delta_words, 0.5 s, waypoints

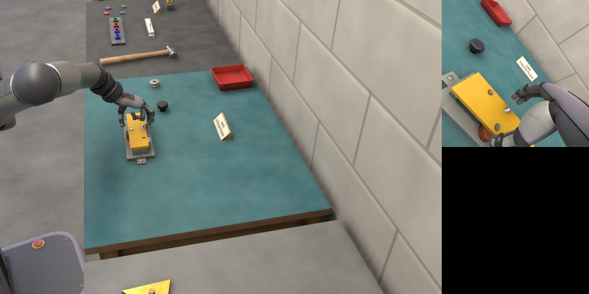R -242 765 1128, 2 100 0, 97 -2 23, 64, tips 13 1 104, 20 77 105, 5 78 105, -9 34 55. Base. Camera 830, 1 60 80, 100 -1 0

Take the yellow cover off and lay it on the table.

R down 21 near 1 tipaway 0 close 1t500500500i500500500m500500500r500500500 B500500500
